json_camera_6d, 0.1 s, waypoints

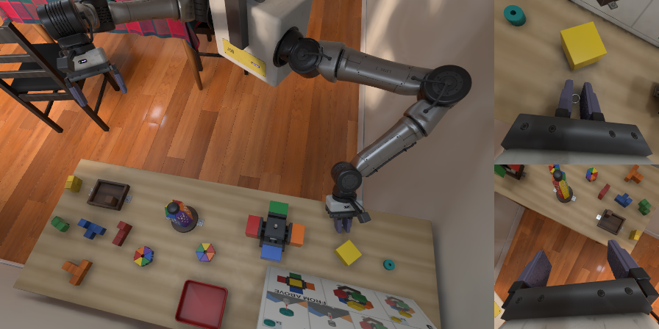R -375 -184 681, 21 81 55, -92 36 -17, 94. L 299 196 823, 7 93 36, -100 7 1, 15. Base. Camera 864, -5 -43 -90
{"right": {"position": [-0.375, -0.184, 0.681], "rotation": [0.335, 0.464, -0.820, -0.917, 0.359, -0.172], "gripper": 0.094}, "left": {"position": [0.299, 0.196, 0.823], "rotation": [0.013, 0.358, -0.934, -0.998, 0.069, 0.013], "gripper": 0.015}, "base": [0.000, 0.000, 0.000]}

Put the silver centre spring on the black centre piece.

{"right": {"position": [-0.375, -0.184, 0.681], "rotation": [0.335, 0.464, -0.820, -0.917, 0.359, -0.171], "gripper": 0.094}, "left": {"position": [0.299, 0.196, 0.822], "rotation": [0.008, 0.365, -0.931, -0.997, 0.073, 0.019], "gripper": 0.011}, "base": [0.000, 0.000, 0.000]}
